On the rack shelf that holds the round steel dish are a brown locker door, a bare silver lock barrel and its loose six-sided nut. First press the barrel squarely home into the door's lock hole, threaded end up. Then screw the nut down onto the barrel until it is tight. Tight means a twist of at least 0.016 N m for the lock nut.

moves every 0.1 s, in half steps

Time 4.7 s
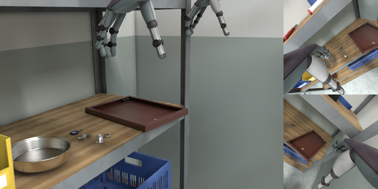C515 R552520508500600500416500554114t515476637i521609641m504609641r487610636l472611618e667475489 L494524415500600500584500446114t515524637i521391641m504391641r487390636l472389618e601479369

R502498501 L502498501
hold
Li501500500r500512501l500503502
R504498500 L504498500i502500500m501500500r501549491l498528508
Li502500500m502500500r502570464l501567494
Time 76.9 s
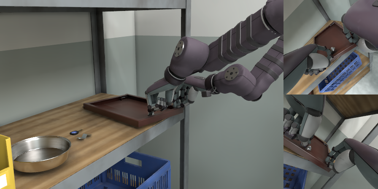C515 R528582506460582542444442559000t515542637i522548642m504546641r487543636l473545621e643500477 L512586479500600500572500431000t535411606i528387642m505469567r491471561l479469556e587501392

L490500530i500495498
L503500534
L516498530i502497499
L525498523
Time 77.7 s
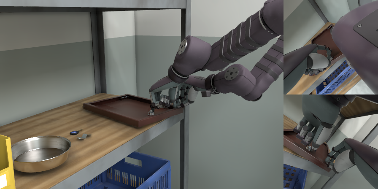C515 R528582506460582542444442559000t515542637i522548642m504546641r487543636l473545621e643500477 L517586486500600500572500431000t535411606i531379639m505469567r491471561l479469556e587501395

L512500470i499504502
L502500468
L489500469
L477498473i496502501
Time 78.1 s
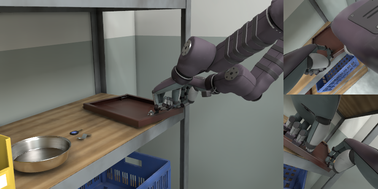C515 R528582506460582542444442559000t515542637i522548642m504546641r487543636l473545621e643500477 L518586481500600500572501431000t535411606i532383641m505469567r491471561l479469556e589500391

L469498485
L468498498i497498499
L471500512
L477500523
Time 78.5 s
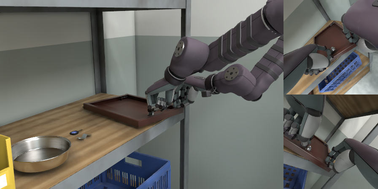C515 R528582506460582542444442559000t515542637i522548642m504546641r487543636l473545621e643500477 L513586479500600500572500431000t535411606i528386641m505469567r491471561l479469556e587501392

L490500530i500496499
L501500533i501495498
L516498530i502496499
L524498525i503498499
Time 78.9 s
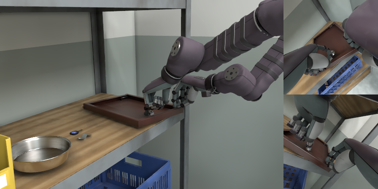C515 R528582506460582542444442559000t515542637i522548642m504546641r487543636l473545621e643500477 L512586485500600500573500431000t535411606i527380639m505469567r491471561l479469556e585502396

L531498513
L532500500i501502501
L531498487i500502501
L524500478i500504501
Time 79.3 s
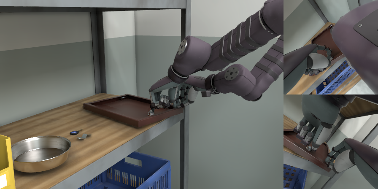C515 R528582506460582542444442559000t515542637i522548642m504546641r487543636l473545621e643500477 L517586486500600500572500431000t535411606i530379639m505469567r491471561l479469556e588501395

L515498469
L503500467i499503501
L489500469i498503502
L476500475
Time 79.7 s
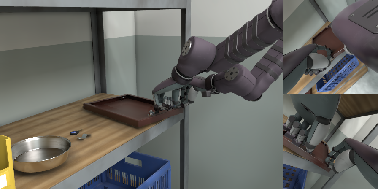C515 R528582506460582542444442559000t515542637i522548642m504546641r487543636l473545621e643500477 L518586480500600500572501431000t535411606i532385641m505469567r491471561l479469556e590500391

L469498487i497500500
L467498497i497498499
L466500510
L465500516i499495498
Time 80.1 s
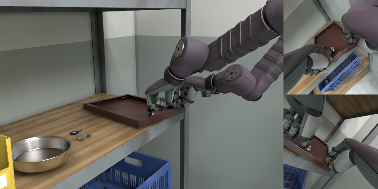C515 R528582506460582542444442559000t515542637i522548642m504546641r487543636l473545621e643500477 L512586479500600500572500431000t535411606i528385641m505469567r491471561l479469556e587501392

L478500517i500496499
hold
L499498502i501498500
hold
Li501499499
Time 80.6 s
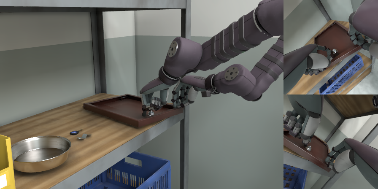C515 R528582506460582542444442559000t515542637i522548642m504546641r487543636l473545621e643500477 L509586481500600500572500431000t535411606i529381640m505469567r491471561l479469556e585503395

Li501498499
Li501501500e489504491
Li500502501e485508485
Li500503501e482510482
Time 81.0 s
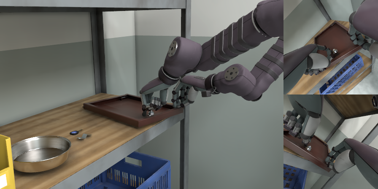C515 R528582506460582542444442559000t515542637i522548642m504546641r487543636l473545621e643500477 L509586481500600500573500431000t535411606i530381640m505469567r491471561l479469556e584503393

Le483510482
R502506501 L502496501e483508484
R502486501 L502482501e491504485
R502464501 L502462501
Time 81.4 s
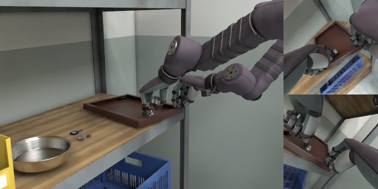C515 R527581506460582541444443559000t514540638i522547642m504545641r487543636l473545621e644500477 L509584481500600500573500431000t535411606i530382640m505469567r491471561l479469556e581504390

R503454499t501501500i498494497m500498499r500504500l500504500 L504444502
R505456498t501503499 L504440502
R517468490495496496500t501505499i499495497 L502458505500494500500
R534472481491494490500t502506498i499494497m500498499 L496478514500486500500
